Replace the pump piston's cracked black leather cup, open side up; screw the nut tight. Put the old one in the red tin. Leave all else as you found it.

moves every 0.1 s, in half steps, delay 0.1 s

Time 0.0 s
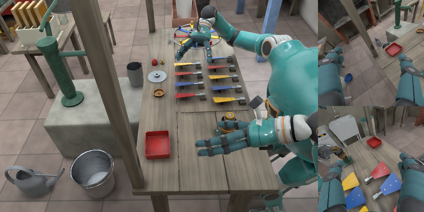C545 R524652471461544419415516550126t500425646i512574647m488574647e589680551 L524621341415543530547540579126t500575645i512426647m488426647e594655282

hold
R500494500 L500494500
R502480501e509472506 L502480501e509480498
R502464501499500502500e516448510 L504464499499500502500e515462498
R502452501e514438510 L504450499e517448498
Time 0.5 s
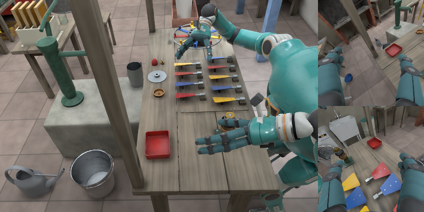C545 R524647471460544419415515550126t500425646i512574647m488574647e590674552 L524616341414542530547540579126t500575645i512426647m488426647e595650282

R502448501e509438506 L504446501e515442498
R500450500499500502500e509442504 L502450501e515448498
R500456500e510448503 L502458501501500502500e515456498
R502464501e510456501 L502464501e515462500
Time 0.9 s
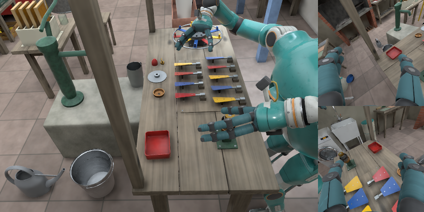C545 R524637472460543419414514550126t500425646i512574647m488574647e592661553 L525605341414541530547540579126t500575645i512426647m488426647e599638281

R502464501e511456499 L502464501500500500500e515458500
R500458500e511450499 L500458500e519448499
R500460500e513448499 L500460500e523448500
R500464500e515450500 L498464499e525450498
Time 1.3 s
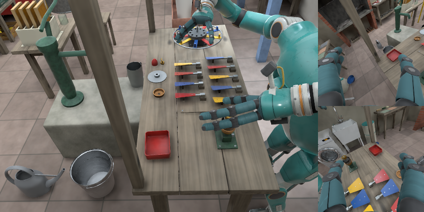C545 R525628471460543419414514550126t500425646i512574647m488574647e594650553 L525596341414541530546540579126t500575645i512426647m488426647e603628281

R498474499e515456498 L496474499e527454499
R496488501501500498500e516466494 L494490500501500498500e527462499
R496504501501500496500 L492506500501500496500e516482500
R496508501
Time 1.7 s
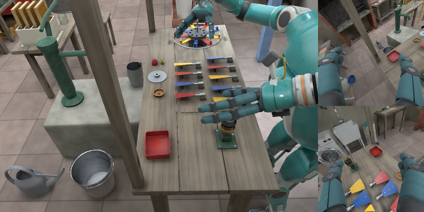C545 R524624472461544419414515549126t500425646i512574647m488574647e597643552 L524593341414542530547540579126t500575645i512426647m488426647e608620281

R498508499 L496506499
hold
hold
B500500502
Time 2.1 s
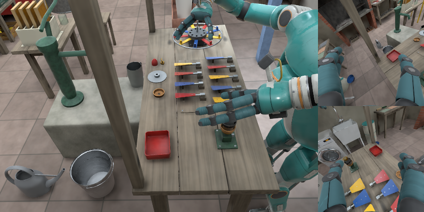C545 R524625471461544419415516550126t500425646i512574647m488574647e597644552 L524594341415542530547539579126t500575645i512426647m488426647e608620281

B500500514
B500500531
B500500548
B500500557
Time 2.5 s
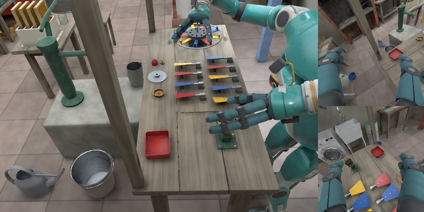C545 R520625462468544416411516542126t500425646i512574647m488574647e586644549 L531594332412542523540539583126t500575645i512426647m488426647e620620279

B500500559
B500500552
B500500539
B500500520
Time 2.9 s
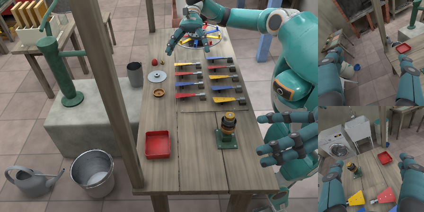C545 R515625443482544412405516528126t500425646i512574647m488574647e567644539 L546594316410542509527539588126t500575645i512426647m488426647e642620278

hold
hold
hold
hold
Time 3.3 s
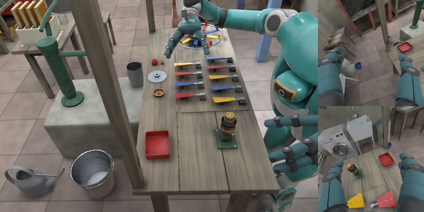C545 R515625442482544412405515527126t500425646i512574647m488574647e566644538 L547594316410542508526539588126t500575645i512426647m488426647e643620278

hold
R500500500 L500500500 E496504
E476522
E448548
E424570
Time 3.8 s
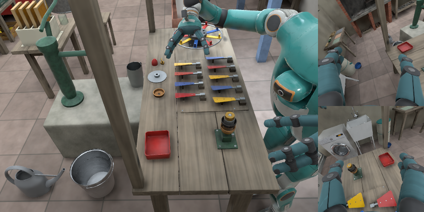C545 R515625442482544412405515527126t500425646i512574647m488574647e566644538 L547594315410542508526539588126t500575645i512426647m488426647e643620278

E420574
E440556
hold
hold
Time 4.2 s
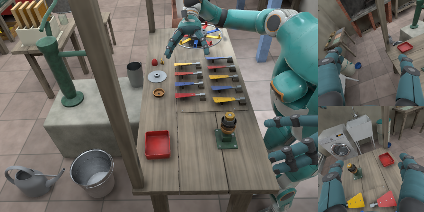C545 R515625442482544412405515527126t500425646i512574647m488574647e566644538 L547594315410542508526539588126t500575645i512426647m488426647e643620278

hold
hold
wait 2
R520506486510502499500t500501500i500499500m500499500
R542514469521502497500t500510500i500490500m500490500
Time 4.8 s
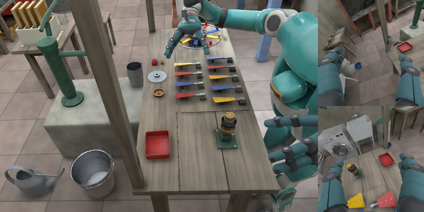C545 R515625442482545412405515527126t500425646i512574647m488574647e566642539 L547594316410542508526539588126t500575645i512426647m488426647e643620278

R560520453529504496500t500512500i500488500m500488500
R571526446535504496500t500511499i500489499m500489499
R573528445535504494500t500508499i500490499m500490499e455426474
R573528447535504494500t500506500i500489500m500489500e432452447
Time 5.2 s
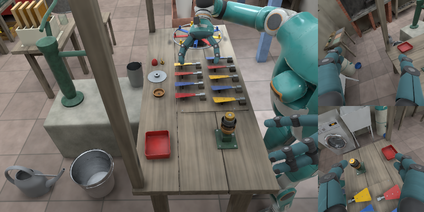C545 R529630432481564425406511533106t500438646i512561647m488561647e559627537 L547594315410542508526539588126t500575645i512426647m488426647e643620278

R573526447537504495500t500506500i500488500m500488500e413466419
R574526443537504495500t500506500i500488500m500488500e403466391
R568528438537506495500t500507500i500488500m500488500e404464367
R559536435537506495500t500508500i500488500m500488500
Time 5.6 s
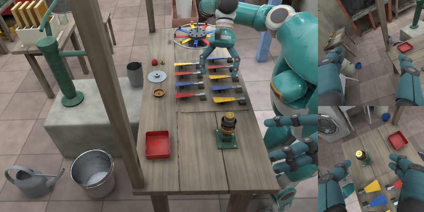C545 R544637420481582446408505539084t500445646i512547646m488547646e540619515 L547594316410542508526540588126t500575645i512426647m488426647e643620278

R540532438535502492500t500508500i500488500m500488500
R521532446536500488500t500509500i500489500m500489500
R506530454534500484500t500509500i500495500m500495500
R497528457534500484500t500509500i500496500m500496500e485484411
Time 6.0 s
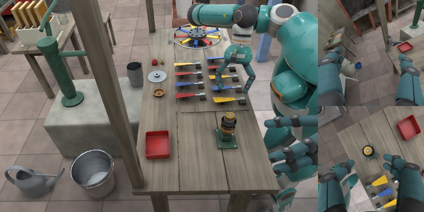C545 R552645408487595471409500541061t500455646i512533647m488533647e530615487 L547594315410542508526540588126t500575645i512426647m488426647e643620278

R491526459532500484500t500511500e494472423
R487524462530500486500t500506499i500493499m500493499e498466433
R490520470524500489500t500502500i500499500m500499500e502472450
R492514481515500492500t500505500i500497500m500497500e502482464
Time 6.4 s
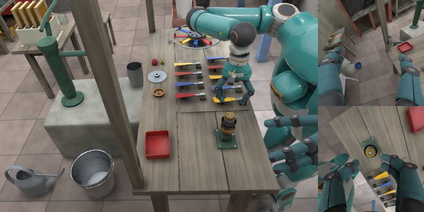C545 R550651400498600495409500542047t500465645i512529646m488529646e529609472 L547594315410542508526539588126t500575645i512426647m488426647e643620278

R495506491506500497500t500503500i500502500m500502500
Ri500502500m500502500
hold
hold
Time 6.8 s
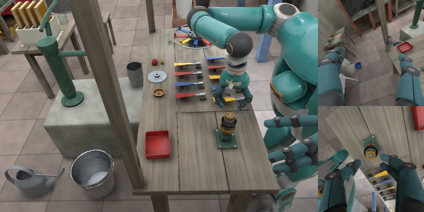C545 R549652398500600500409500542045t500468645i512530646m488530646e529608470 L547594316410542508526539588126t500575645i512426647m488426647e643620278

R500500500500500500500
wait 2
R502512500500510500500t500502500i500499500m500499500
R502524502500520500500t500505499i500496499m500496499
R503536504500528500500t500502500i500499500m500499500
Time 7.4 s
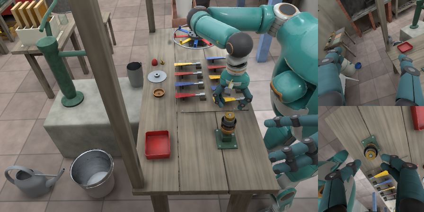C545 R550654398500600500411500546044t500469645i512530646m488530646e529609470 L547594315410542508526539588126t500575645i512426647m488426647e643620278

R503542506500534500500t500499500
R503546504502536500500
R502542502502534500500
R502532500500528500500
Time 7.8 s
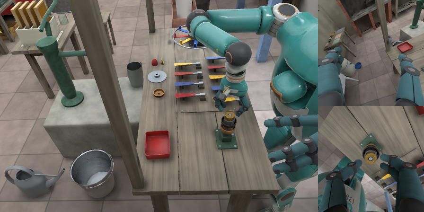C545 R550663399500600500425500567043t500470645i512529646m488529646e528613471 L547594316410542508526539588126t500575645i512426647m488426647e643620278

R500522500500518500500
R500512500500508500500
hold
hold
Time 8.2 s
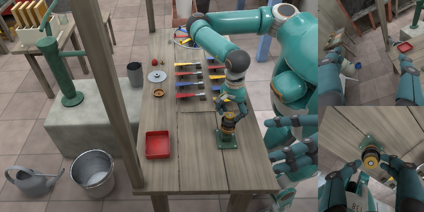C545 R550667399500600500434500575043t500469645i512529646m488529646e528615471 L547594316410542508526539588126t500575645i512426647m488426647e643620278

hold
Rt500504500i500496500m500496500
hold
Rt500504500i500496500m500496500
Rt500504500i500496500m500496500
Rt500504500i500496500m500496500
Rt500504500i500496500m500496500
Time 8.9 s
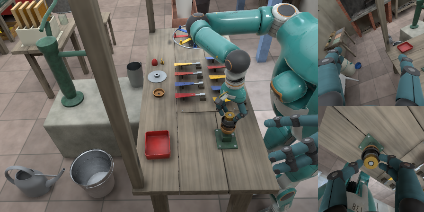C545 R550667399500600500433500575033t500474645i512524646m488524646e528615471 L547594315410542508526539588126t500575645i512426647m488426647e643620278

Rt500499500i500496500m500496500
Ri500496500m500496500
Ri500496500m500496500
Ri500496500m500501500
Ri500496500m500501500
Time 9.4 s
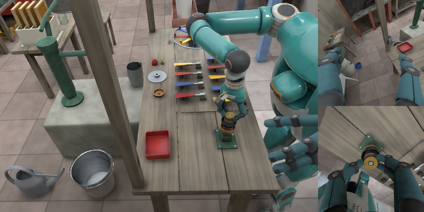C545 R550667399500600500433500575028t500474645i512519647m488520646e528615471 L547594315410542508526539588126t500575645i512426647m488426647e643620278

Ri500500501m500499500
Rt500512497i500492497m500490497
Rt500519493i500486494m500484495
R500500500500494500500t500516495i500487495m500487496
R500500500500482500500t500518493i500486494m500485494
R500498500498454500500t500521492i500484494m500483494
R500498500498422500500t500524489i500481492m500480492
